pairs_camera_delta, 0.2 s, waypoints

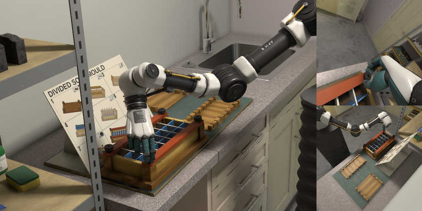R -31 146 1465, 5 92 40, 16 39 -91, 24, tips 15 28 124, 23 67 125, 7 66 125, -10 41 66, -22 39 59. Base. Camera 815, -6 -92 -39

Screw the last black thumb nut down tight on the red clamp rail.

position x=+1 y=+0 z=-1 rotation rx=-1.1 ry=-10.6 rz=-4.4 grip=-7 thumb thumb_x=+0 thumb_y=+4 thumb_z=+0 index index_x=+0 index_y=-4 index_z=+0 middle middle_x=+0 middle_y=-5 middle_z=+0 ring ring_x=+0 ring_y=+0 ring_z=+0 little little_x=+0 little_y=+0 little_z=-1 | base forward=+1 left=+0 turn_left=+0.1
